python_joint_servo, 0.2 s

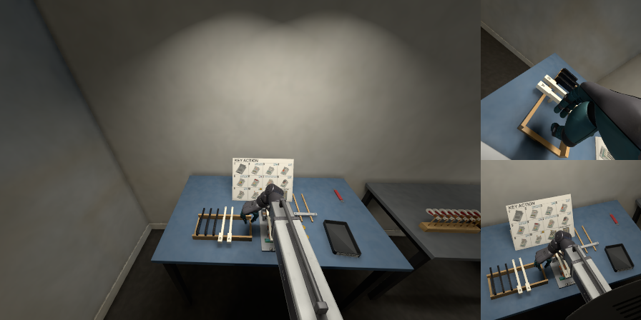R joints -3 85 68 38 -84 -91, 579 142 122, 0 1 -100, 0 100 1, 17, tips 15 32 122, 24 64 123, 7 64 123, -8 32 78, -18 32 70. Torso joints 693. Base. Camera 43 174 872, 83 2 -56, 3 -100 0
arm.servo_j([-0.050, 1.476, 0.068, 0.660, -1.466, -1.589])
arm.gripper.move(0.017)
arm.move_thumb(0.015, 0.032, 0.122)
arm.move_index(0.024, 0.064, 0.123)
arm.move_middle(0.007, 0.064, 0.123)
arm.move_ring(-0.008, 0.032, 0.078)
arm.move_little(-0.018, 0.032, 0.070)
torso.move(0.693)
base.move(0.000, 0.000, 0.000)

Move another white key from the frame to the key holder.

arm.servo_j([0.042, 1.478, 0.068, 0.646, -1.537, -1.665])
arm.move_ring(-0.008, 0.031, 0.078)
